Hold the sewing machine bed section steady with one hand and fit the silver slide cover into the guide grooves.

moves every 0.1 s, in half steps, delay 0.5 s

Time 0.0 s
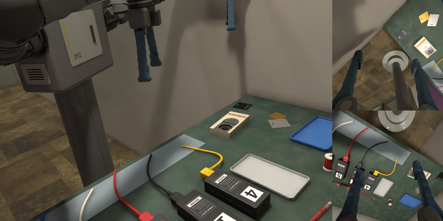C524 R480550434500600500518500598124e435498365 L558543537500600500482500402124e506496599

hold
R505504502500504500500
R512508508500512500496
R528518520500526500500
R546530530497542501495
R567546541497562501500
R582558553497578501496
R593566560497588501500
R597572562496592500496e583560578
R599574563496592500500e578564584
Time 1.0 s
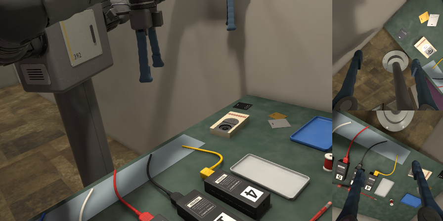C524 R482551436500600500524500597120e437498366 L558543537500600500482500402124e506496599

R597578562495592498495e570568587
R596580564495592498500e564566591
R596584564493594497500e559568597
R597588562493594497500
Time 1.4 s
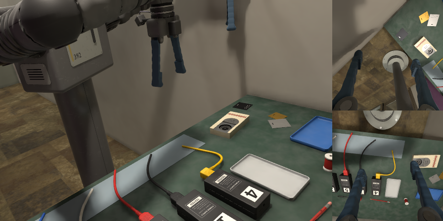C524 R494560444498600499560502580113e449504375 L558543537500600500482500402124e506496599

R595590561492594494500
R593594560492592494500
R590598559492590494500
R582596553492584494500
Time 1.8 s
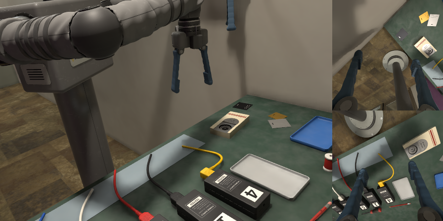C524 R511573454496600497593505537104e462514390 L558543537500600500482500402124e506496599

R572588544492574494500
R555568534494558495500
R538548522495540496500
R523528513497524497500
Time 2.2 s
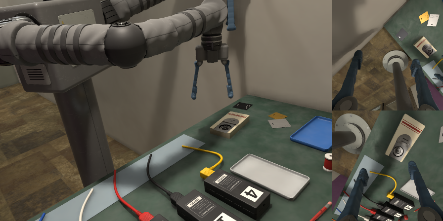C524 R527588464494600495598505483104e471525409 L558543537500600500482500402124e506496599

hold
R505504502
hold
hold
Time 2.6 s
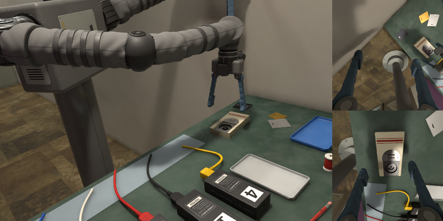C524 R539603472492599493581502442104e475533430 L558543537500600500482500402124e506496599

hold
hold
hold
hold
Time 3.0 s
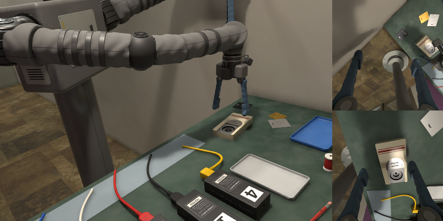C524 R542606474492599493575501433104e475535436 L558543537500600500482500402124e506496599

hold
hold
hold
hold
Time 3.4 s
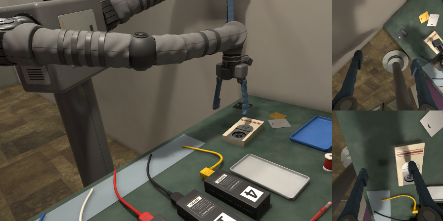C524 R542606474493599493575500433104e475535436 L558543537500600500482500402124e506496599

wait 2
R507500490501500498500
R514502478502500496500
R527504455504500495500
R537508438505500494500
R544510423507500494500
R545512420508500493500
R539520434
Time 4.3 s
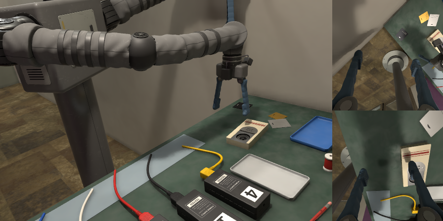C524 R542606473493600493575500434104e475535436 L558543537500600500482500402124e506496599

R528532453504500495500
R516544474
R508550488
R503546497
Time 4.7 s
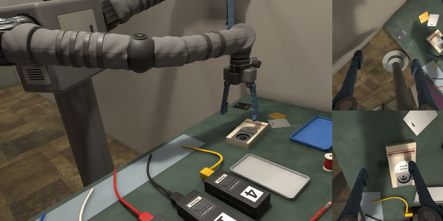C524 R547607465496600495575500434104e475535432 L558543537500600500482500402124e506496599

R500538500499502497460
R500524500499502497460
R500512500498500499460
hold
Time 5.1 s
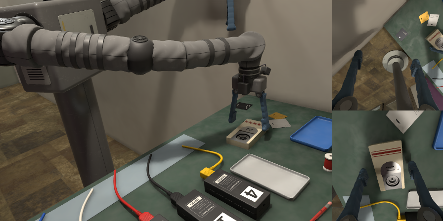C524 R553613455498600499575501433104e474536432 L558543537500600500482500402124e506496599

hold
R500500500500500500469
hold
hold
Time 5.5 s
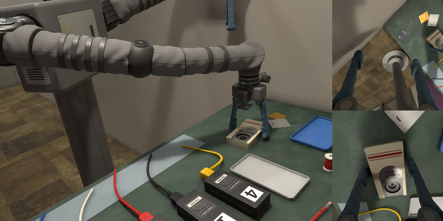C524 R553619455499600498574500433104e474539435 L558543537500600500482500402124e506496599

R500498500
R498488499
R496478498502504501500
R494474495500522500500
R490478493500544500500
R486484492500562500500
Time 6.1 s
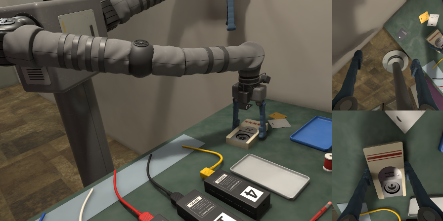C524 R553619455499600498575499433079e474539436 L558543537500600500482500402124e506496599

R483490488500568500500
R482492487500570500500
R480496486500572500500e491506456
R479496488500572500500e490508458
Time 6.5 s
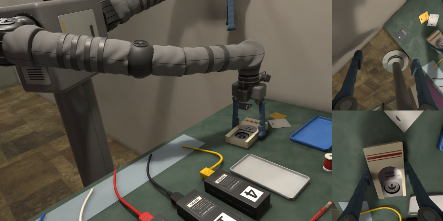C524 R552617455499600498572500431079e474539433 L558543537500600500482500402124e506496599

R477496487500572500500e490510460 L501500498500500500495
R477496487502570501500e490506460 L501506489
R479496488502570501500e490502460 L505516474501498498482
R479496488502570501500e489502462 L509534447500498496500
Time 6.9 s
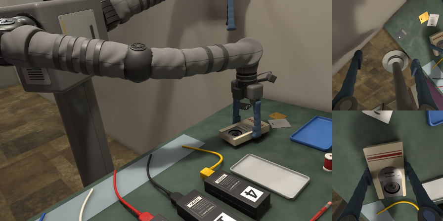C524 R550616453498600499542499409079e473540426 L558543537500600500482500402124e506496599

R477496487500572500500 L516550422499496493465
R476496489500572500500e486506463 L522566398500496491500
R475498487499572502500e486504463 L529574388500496491481
R476498489501570503500e486504467 L536580382499496488500
